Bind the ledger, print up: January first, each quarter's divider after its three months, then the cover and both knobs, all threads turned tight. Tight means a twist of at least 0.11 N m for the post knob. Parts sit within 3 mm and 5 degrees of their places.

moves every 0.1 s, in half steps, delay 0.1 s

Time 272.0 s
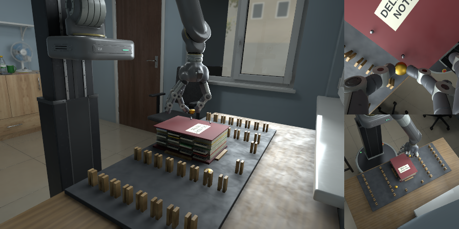C515 R521550462500600500401500483019t500476676i530595676m500519678r470594676e477398432

R499504483500450500500
R499502486500462500500
R496502493500474500500e490518466
R495504497501482502500e477548423
R501504494500490500500e477554425
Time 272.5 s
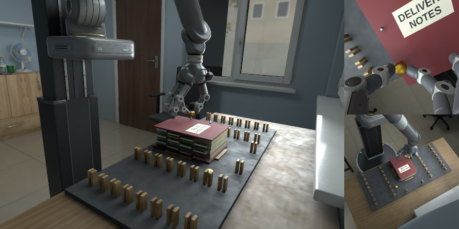C515 R521551459499600500413499452019t500476676i530595676m500519678r470594676e474404421

R503506495e491530464
R501506502
R500506503
R500504497
R502502499
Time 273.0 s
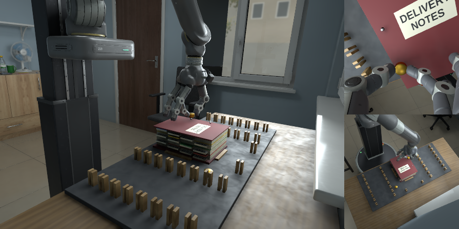C515 R521552458500600500413500450019t500476676i530595676m500519678r470594676e473408416

hold
R500502503
R498502501
R502504499
hold
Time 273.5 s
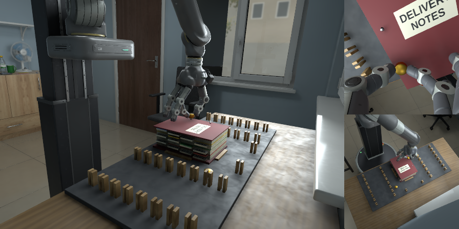C515 R521553459500600500413500451019t500477676i530595676m500519678r470594676e473408416

hold
hold
R500502500500522500500
R500504500500548500500t500508498i500499500m500486495
R500504500500572500500
R501504502500588500500m500487496e508488519
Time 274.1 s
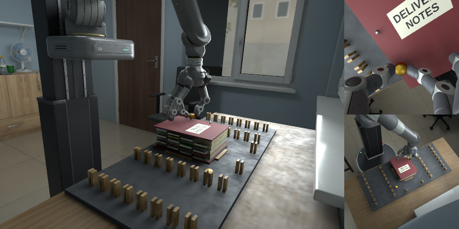C515 R521553459500600500404500473019t500477676i530594676m500519677r470594676e474408417

R500504500500596500500t500508498e522464557
R500504500500600500500e531446591
R501502502500604500500e526458582
R502502499500606500500
R500502497500606500500
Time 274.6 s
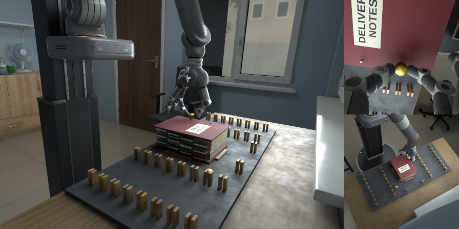C515 R521553459500600500416500554019t500476676i530594676m500519678r470594676e479399432

R500500500500606500500
R500502500500606500500
R500502500500608500500
R499502498500610500500
R499502498500610500500
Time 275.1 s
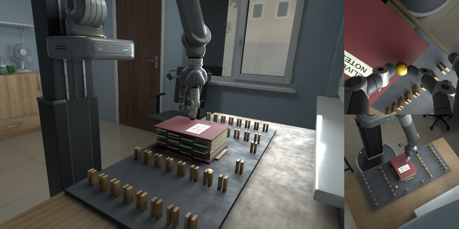C515 R521553459501600500513500599020t500476676i530594676m500519678r470594676e482395445

R500502500501610502500
R498502501501610502500
R498502501500610500500
R498502501500610500500
R498502501500610500500
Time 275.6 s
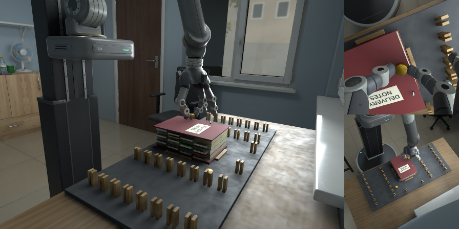C515 R522554459500600500589500546020t500476676i530594676m500519678r470594676e484393453

R498502501500610500500
R498502501500610500500
R498502501500610500500
R498502501500610500500
R498502501500610500500
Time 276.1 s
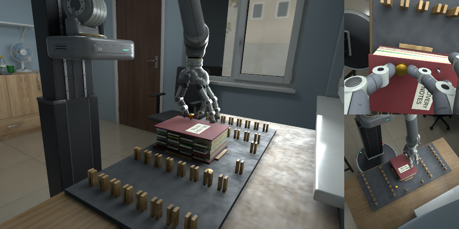C515 R521554459500600500577500436020t500476676i530594676m500519678r470594676e486392465

R500502503500610500500
R500502503500610500500
R501502502500610500500
R501502502500610500500
R501502502500610500500
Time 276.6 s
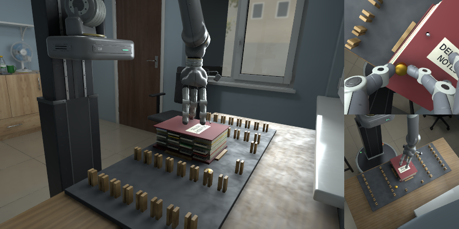C515 R521554459500600500481500402020t500476676i530594676m500519678r470594676e488393476

R500502500500610500500e507506533
R501502502500610500500
R501502502500610500500
R501502502499610498500
R500502500499610498500
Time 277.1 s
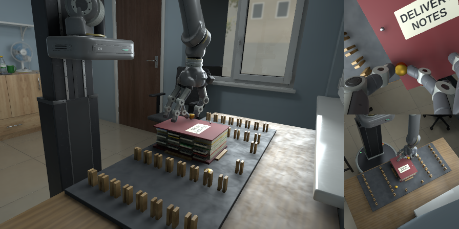C515 R521554459500600500405500469020t500477676i530594676m500520678r470594676e490395487

R500502500500610500500
R500504500500610500500
R500502500500610500500
R500502500500610500500
R500504500501602502500
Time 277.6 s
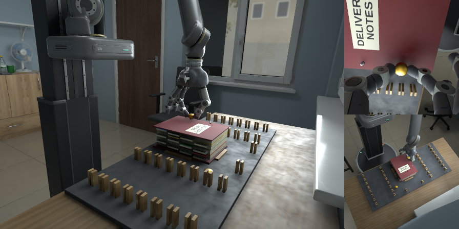C515 R521554459501600500420500560020t500477676i530594676m500520678r470594676e491400500

R499502498501584502500e505546571
R499502498500558500500e503552576
R500502500498526501500
R500502500498506501500
hold
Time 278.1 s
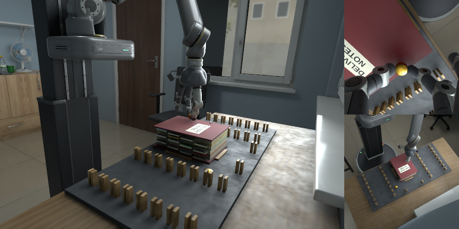C515 R521554459500600500475500597019t500477676i530594676m500520678r470594676e492410516

hold
R499502498500496500500t500504498m500492497e503504503
R499500498500494500500t500501500m500499500e500508510
R500500500500492500500t500499500m500501500e500510513
R500502500500484500500t500497500m500502500e501508507
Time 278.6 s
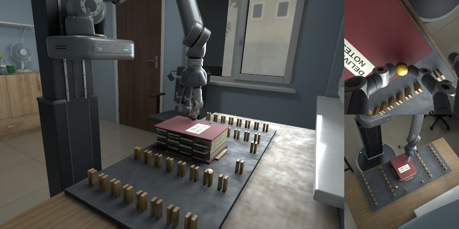C515 R521554459500600500472500596021t500476676i530594676m500521678r470594676e492411518

R500502500500460500500t500496500m500503500
R499500498500436500500
R499498498500414500500t500499500i500502499m500502500r500502499
R500500500500398500500i500514493r500515492
R500500500501390502500i500517491r500520489
